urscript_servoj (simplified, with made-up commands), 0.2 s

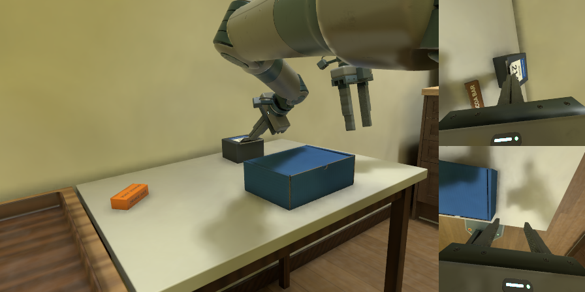R joints 106 47 -107 101 -72 91 48, 558 -290 153, -20 -1 -98, 7 -100 0, 70. L joints 94 -10 -119 59 53 -55 2, 857 -135 98, 77 -2 -63, 63 -1 77, 1. Torso joints 614. Base. Camera 11 477 322, 85 -47 -24, -50 -86 -6
right: servoj([1.8416, 0.8180, -1.8599, 1.7683, -1.2572, 1.5832, 0.8377])
right: rq_move(117)
left: servoj([1.6478, -0.1681, -2.0789, 1.0358, 0.9258, -0.9555, 0.0418])
left: rq_move(253)
set_torso([0.614])
set_base([0.000, 0.000, 0.0000])

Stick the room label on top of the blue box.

right: servoj([1.8413, 0.8170, -1.8599, 1.7671, -1.2566, 1.5835, 0.8373])
left: servoj([1.6421, -0.1701, -2.0798, 1.0238, 0.9388, -0.9485, 0.0192])
left: rq_move(255)
